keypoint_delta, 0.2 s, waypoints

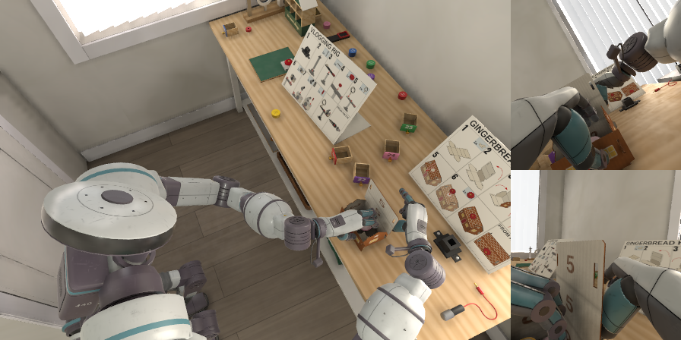R 379 1070 479, -23 74 64, 51 -47 72, 77, tips 20 -7 153, 21 125 154, 9 54 93. L 268 1082 414, 59 80 14, -74 60 -30, 62, tips 21 -14 153, 30 -96 155, 6 -96 154. Base. Camera 1915, -7 85 52, 100 9 0

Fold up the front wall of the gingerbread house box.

R498501500492504494506496507t510490497i500500500m500500501 L504502502514489506491506497t502485499i500500500m500500500 B500500500
